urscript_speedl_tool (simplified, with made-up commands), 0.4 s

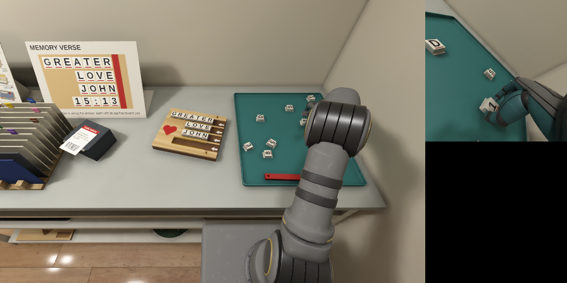R 378 591 558, -1 100 -1, 12 1 99, 12, tips 13 22 104, 13 56 105, 5 36 60. Base. Head 0 53. Camera 634, 0 79 61, 100 0 0

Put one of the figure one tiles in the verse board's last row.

speedl(in_tool([0.182, -0.081, -0.062, 0.13, 0.07, 0.87]), a=5)
rq_move(255)
set_thumb([0.001, 0.008, -0.002])
set_index([-0.001, -0.007, -0.002])
set_middle([0.000, 0.000, -0.008])
set_base([0.000, 0.000, 0.000])
set_head([0.00, 0.00])
